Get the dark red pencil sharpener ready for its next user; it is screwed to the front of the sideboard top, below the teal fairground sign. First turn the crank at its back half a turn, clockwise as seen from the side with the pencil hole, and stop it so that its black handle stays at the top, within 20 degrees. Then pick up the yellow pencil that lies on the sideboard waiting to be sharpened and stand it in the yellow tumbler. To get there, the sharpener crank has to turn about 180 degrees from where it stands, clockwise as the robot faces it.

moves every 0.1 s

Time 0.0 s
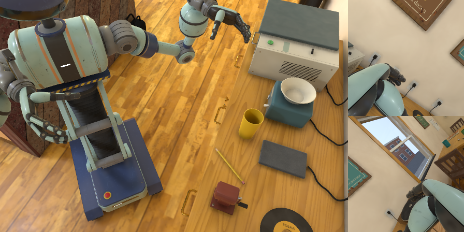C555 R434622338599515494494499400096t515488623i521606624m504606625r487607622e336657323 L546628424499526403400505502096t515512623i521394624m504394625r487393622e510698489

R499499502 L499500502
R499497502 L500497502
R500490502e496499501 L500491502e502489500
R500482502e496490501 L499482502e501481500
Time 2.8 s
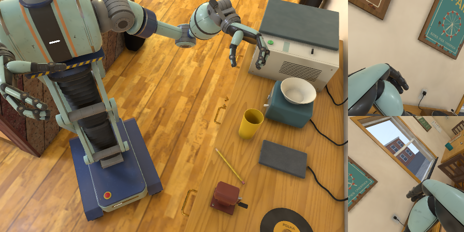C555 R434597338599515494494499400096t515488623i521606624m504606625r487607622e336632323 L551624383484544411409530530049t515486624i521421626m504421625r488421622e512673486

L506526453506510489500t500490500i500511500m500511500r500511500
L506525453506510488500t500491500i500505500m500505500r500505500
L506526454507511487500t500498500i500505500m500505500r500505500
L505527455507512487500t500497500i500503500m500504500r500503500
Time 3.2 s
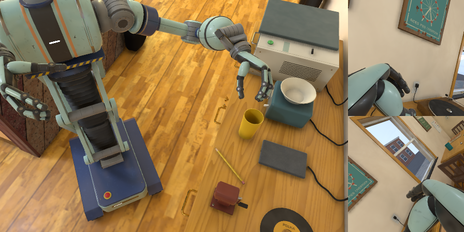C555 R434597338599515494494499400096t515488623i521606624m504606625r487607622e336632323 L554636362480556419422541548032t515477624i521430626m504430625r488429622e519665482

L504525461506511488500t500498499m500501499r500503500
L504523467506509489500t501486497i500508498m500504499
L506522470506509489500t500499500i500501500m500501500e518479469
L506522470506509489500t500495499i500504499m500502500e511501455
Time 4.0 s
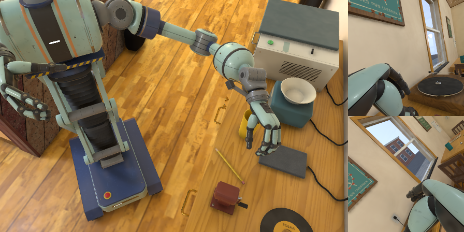C555 R434597338599515494494499400096t515488623i521606624m504606625r487607622e336632323 L557657333480576438455549575026t515474625i521433625m504432626r488431622e528658457

L500524472507512486500i500499500
L500524475507512487500
L499524478507512487500
L499523480507512486500
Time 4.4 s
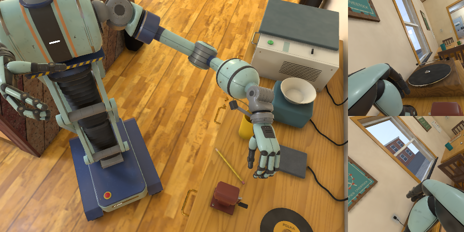C555 R434597338599515494494499400096t515488623i521606624m504606625r487607622e336632323 L558670321486586451483546587027t515474624i521432626m504432626r488431622e526660440

L498523483507511487500
L498521487506510488500
L498517491506509490500
L498512495504507492500
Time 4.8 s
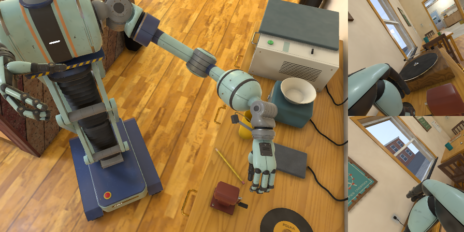C555 R434597338599515494494499400096t515488623i521606624m504606625r487607622e336632323 L558679315494592461504539592027t515474624i521432626m504432626r488431622e523659428

L498508498503505494500
hold
hold
hold
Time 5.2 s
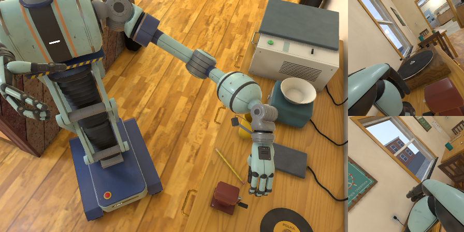C555 R434597338599515494494499400096t515488623i521606624m504606625r487607622e336632323 L558681314497593463508537593027t515474624i521432626m504432626r488431622e523658426

hold
hold
L499498504
hold
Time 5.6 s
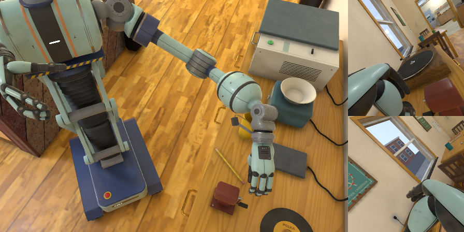C555 R434597338599515494494499400096t515488623i521606624m504606625r487607622e336632323 L558681315497593463508537593027t515474624i521432626m504432626r488431622e523658426

hold
hold
L497508500
L496517498
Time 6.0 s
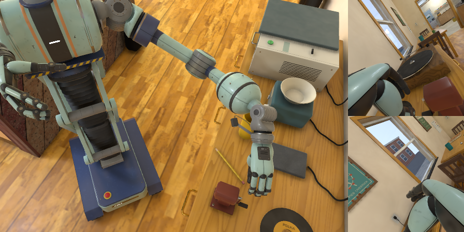C555 R434597338599515494494499400096t515488623i521606624m504606625r487607622e336632323 L558683314497593463508537593027t515474624i521432626m504432626r488431622e523659426

L496525496
L496528494
L495530493
L495529493
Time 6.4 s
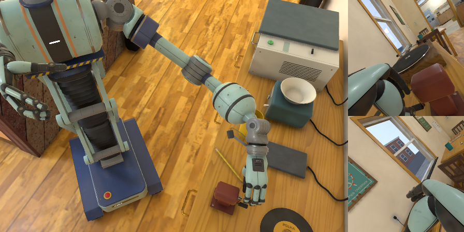C555 R434597338599515494494499400096t515488623i521606624m504606625r487607622e336632323 L557694311497593463508537593027t515474624i521432626m504432626r488431622e519663422

L495528493
L496527493
L497521495
L496514497
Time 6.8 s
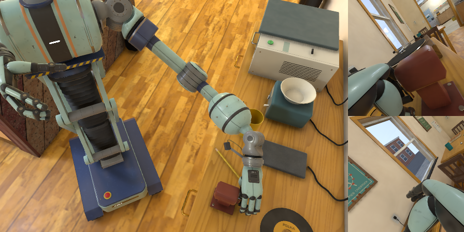C555 R434597338599515494494499400096t515488623i521606624m504606625r487607622e336632323 L556707306497593463508537593027t515474624i521432626m504432626r488431622e515665416

hold
L497500503
hold
hold
